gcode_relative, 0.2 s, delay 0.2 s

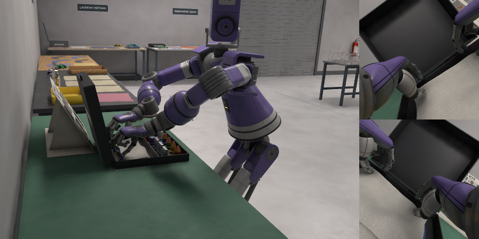R 581 -7 43, 46 10 -88, 86 18 47, 25, tips 15 27 124, 24 67 125, 6 67 125, -10 40 66. L 592 161 46, 46 -6 -89, -88 12 -46, 26, tips 15 -27 124, 24 -67 125, 6 -67 125, -10 -40 66. Base. Camera 842 1486 556, -34 -90 -27, -94 34 3

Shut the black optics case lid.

T1 G91 G1 X0.0 Y0.0 Z0.0 A0.0 B0.0 C0.0 S25.5
T2 G91 G1 X-0.2 Y0.5 Z-0.7
